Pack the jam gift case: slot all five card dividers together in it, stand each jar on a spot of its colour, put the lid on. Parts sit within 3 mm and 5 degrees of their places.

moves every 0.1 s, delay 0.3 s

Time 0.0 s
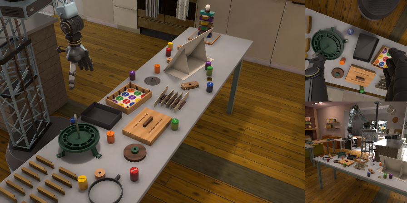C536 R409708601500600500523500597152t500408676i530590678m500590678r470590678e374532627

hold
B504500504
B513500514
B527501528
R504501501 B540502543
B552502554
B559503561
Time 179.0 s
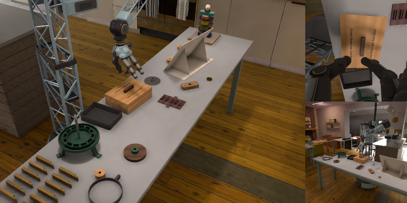C536 R460740668505600497580494440024t500475676i530624658m500523678r470624657e500614761

hold
hold
hold
hold
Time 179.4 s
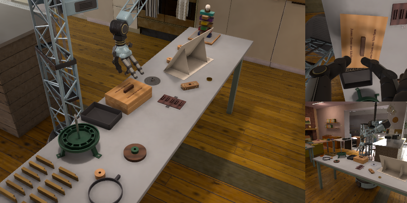C536 R460740668505600497580494440024t500475676i530625657m500523678r470625657e500614761

hold
hold
hold
hold
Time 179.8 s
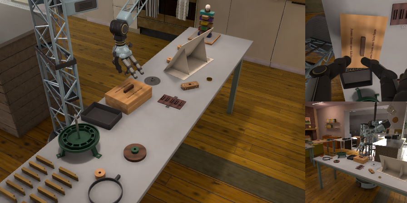C536 R460740668505600497580494440024t500475676i530625657m500523678r470625657e500614761

hold
hold
hold
hold
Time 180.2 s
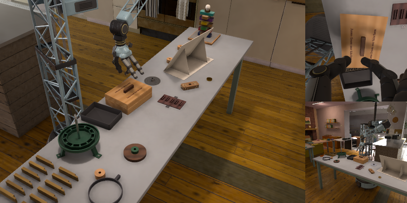C536 R460740668505600497580494440024t500475676i530625657m500523678r470625657e500614761

done
